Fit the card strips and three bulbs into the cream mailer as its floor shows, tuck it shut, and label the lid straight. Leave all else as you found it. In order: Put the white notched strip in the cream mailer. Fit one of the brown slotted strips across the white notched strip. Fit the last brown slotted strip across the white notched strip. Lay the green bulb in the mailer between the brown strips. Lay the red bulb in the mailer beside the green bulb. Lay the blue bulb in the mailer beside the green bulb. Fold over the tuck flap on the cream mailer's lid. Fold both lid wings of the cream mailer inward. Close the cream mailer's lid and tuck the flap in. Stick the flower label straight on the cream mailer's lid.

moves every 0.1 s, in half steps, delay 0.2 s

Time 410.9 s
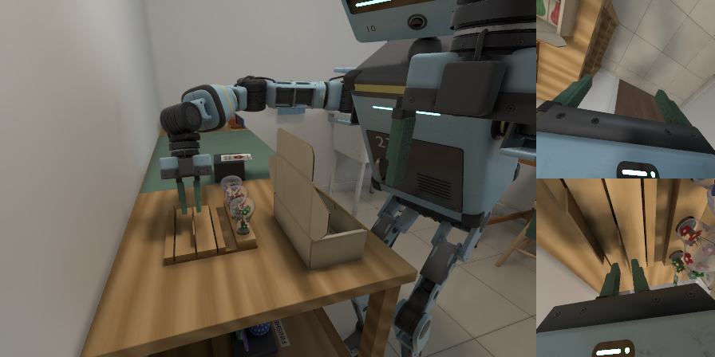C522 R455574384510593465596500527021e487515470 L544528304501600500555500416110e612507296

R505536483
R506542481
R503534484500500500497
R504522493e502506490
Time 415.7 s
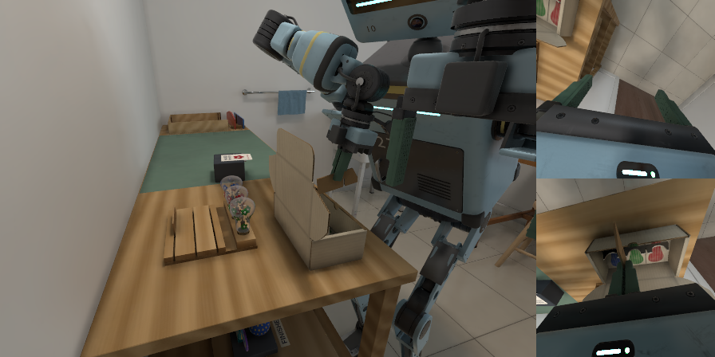C522 R537559390474596498529506405002e506476444 L544528304501600500555500416110e612507296

R466518455487500512500e508508479
R482508478495500507500e504502491
R493502493
hold
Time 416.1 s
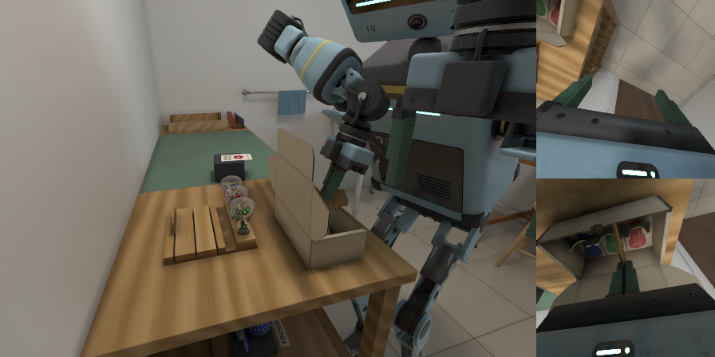C522 R529563379464593490528501404002e508478439 L544529304501600500555500416110e612507296

hold
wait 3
R490520500
R484538501498500500500
R485550501
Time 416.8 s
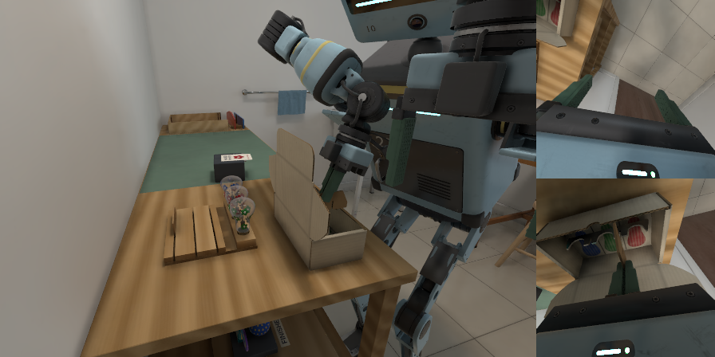C522 R529565379464593490528501404002e508479439 L544528304501600500555500416110e612507296

R494550501
R500546500
R500540498
R500536500e503516484
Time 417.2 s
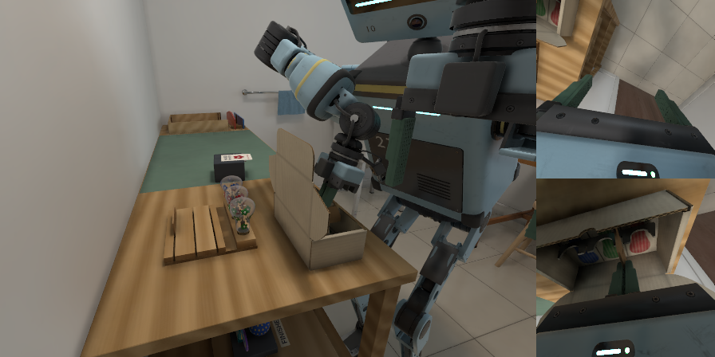C522 R527575379464593489528500404002e506485436 L544528304501600500555500416110e612507296

R500534500
R500530500
R500528500
R502516500
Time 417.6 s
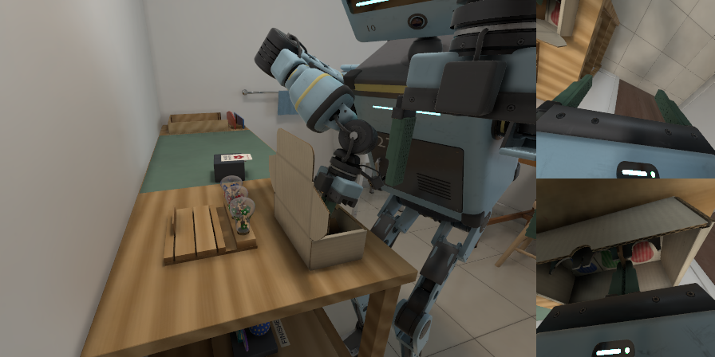C522 R527583379464593490528500404002e506489433 L544528304501600500555500416110e612507296

R502506500500500500506
hold
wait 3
R502506500500500500522
hold
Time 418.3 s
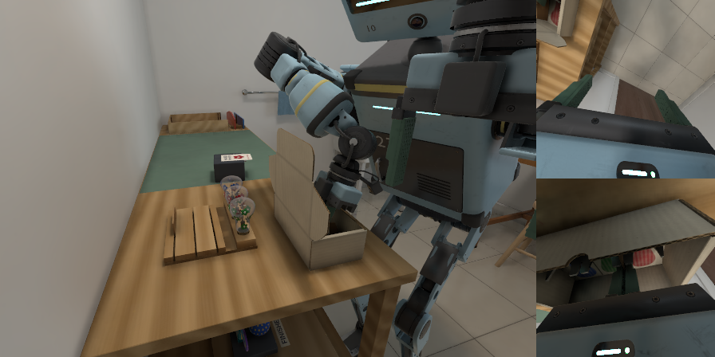C522 R527584379464593489528500404002e506490433 L544528304501600500555500416110e612507296

hold
hold
R502486502
R504462503
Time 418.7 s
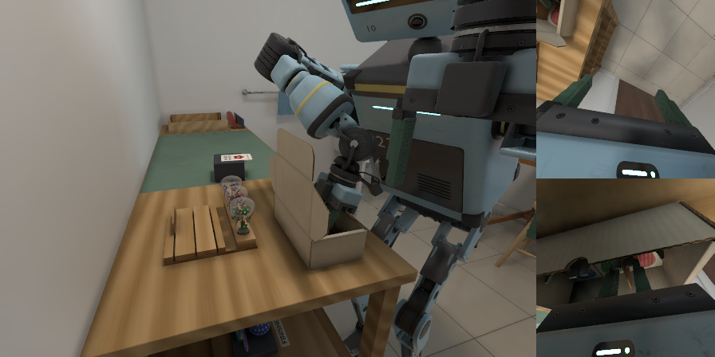C522 R527585379464593489528500404024e506491432 L544528304501600500555500416110e612507296

R508438512502498498497
R509418526505492497500e499442545
R505412548509484496500
R497418567511478494500
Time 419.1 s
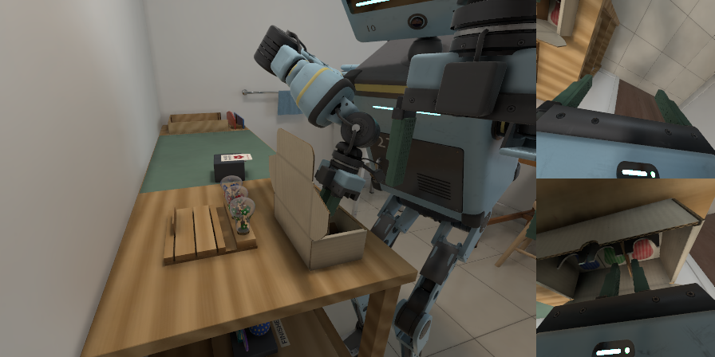C522 R528573382465593490531501405021e506483438 L544529304501600500555500416110e612507296

R487428575512476492500e466478599
R478432579514474491500e458498610
R470436580514472489497e457518616
R460440578514470489500e463528617
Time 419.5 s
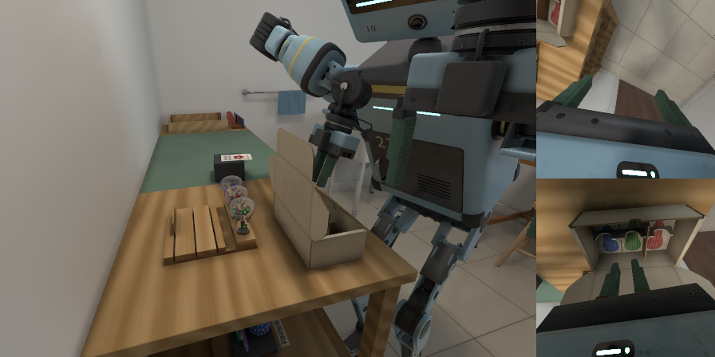C522 R526556397472596492547507412021e500477459 L544528304501600500555500416110e612507296

R448446575512468490500
R437454569510468490500
R428462563508466489500
R420472553506466491500
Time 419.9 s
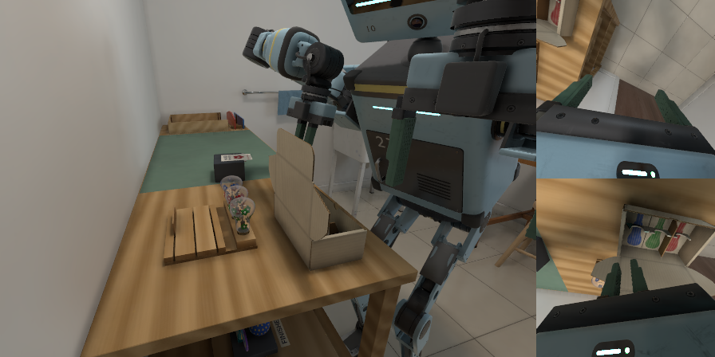C522 R518545412480598494565509424018e495481479 L544528304501600500555500416110e612507296

R415484540504466491500
R411494527502464492500e501532555
R407506516498464491500e500530539
R405518504498464491500
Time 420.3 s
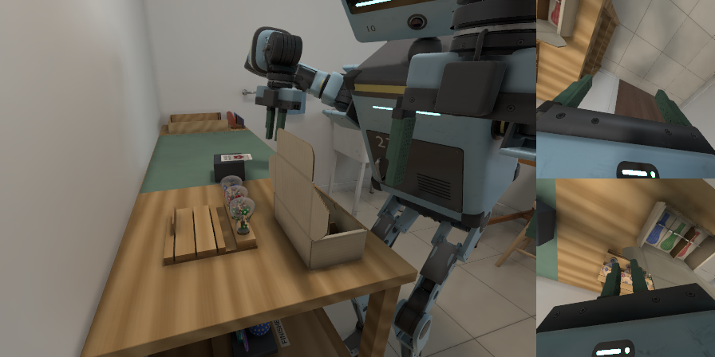C522 R501540422490599493583505444018e494489499 L544528304501600500555500416110e612507296

R406530492495464493500
R408538480493464496500
R410544470490466498500
R414548462490468500500e485526464
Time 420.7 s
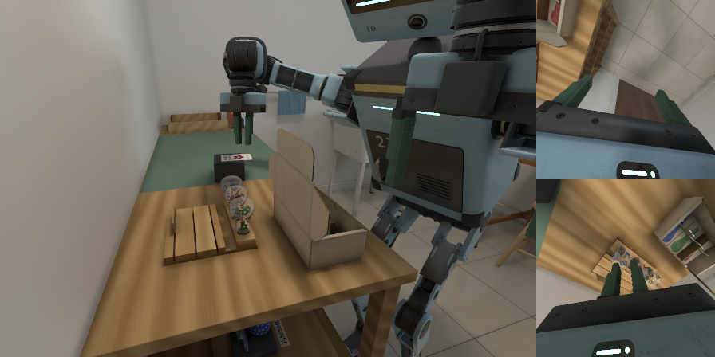C522 R478546422500599488596497471018e492498503 L544528304501600500555500416110e612507296

R417552455487468502500e484528456
R423554448485468503500e483534450
R427558445485470503500e485534444
R429558439483470503500
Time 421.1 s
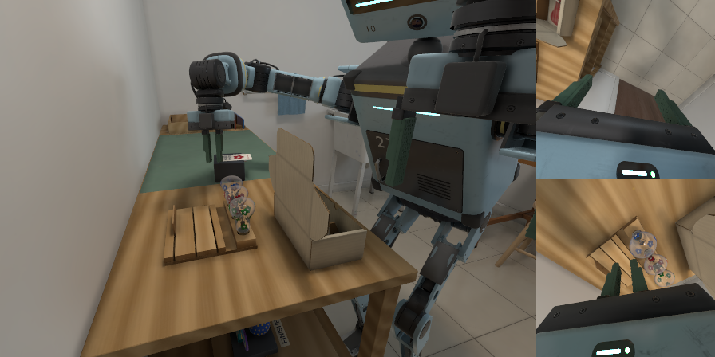C522 R462555415504598481599494492018e489503497 L544529304501600500555500416110e612507296

R435558438483468503500
R441556437483468505500
R452548444485474505500
R466536457487480504500
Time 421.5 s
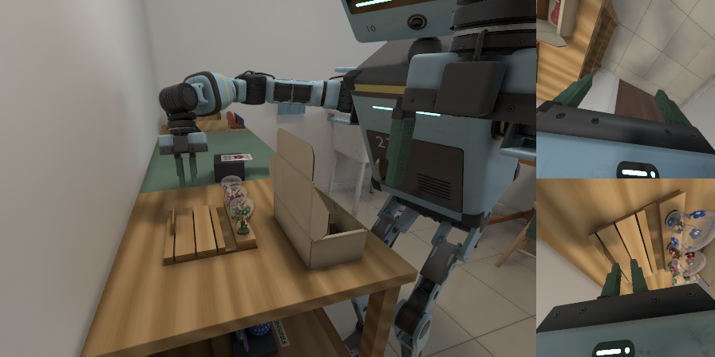C522 R447567403508595470599496515018e486511483 L544528304501600500555500416110e612507296

R481520472491488502500
R493508486
hold
hold
